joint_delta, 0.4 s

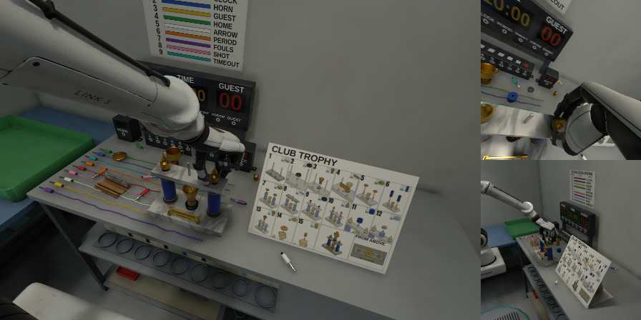R joints 7 -8 133 -36 25 35, 534 -77 201, -1 -1 -100, 92 -40 0, 32, tips 21 40 176, 34 93 178, 9 93 177, -14 60 85, -31 57 77. Torso joints 574. Base. Camera 91 -240 634, 77 16 -62, 26 -96 8

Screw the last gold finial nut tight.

R556502498837456058499t500500500i499500500m500501500r500497508l501499506 B500500500
